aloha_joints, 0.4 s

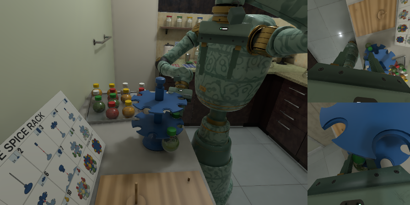R joints 54 10 -88 107 37 -70 -113, 381 148 126, 44 61 -66, 81 -58 1, 35. L joints 113 68 -86 98 156 -142 -45, 422 403 391, 1 -1 -100, 75 -67 1, 60. Torso joints 417. Base. Camera 738 778 510, -33 -84 -42, -94 34 4
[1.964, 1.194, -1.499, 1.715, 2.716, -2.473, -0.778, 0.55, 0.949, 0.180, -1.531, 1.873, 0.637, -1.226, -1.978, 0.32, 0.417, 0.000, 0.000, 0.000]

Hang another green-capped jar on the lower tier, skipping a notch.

[1.964, 1.195, -1.499, 1.715, 2.716, -2.472, -0.778, 0.55, 0.949, 0.180, -1.531, 1.872, 0.637, -1.223, -1.979, 0.51, 0.417, 0.000, 0.000, 0.000]
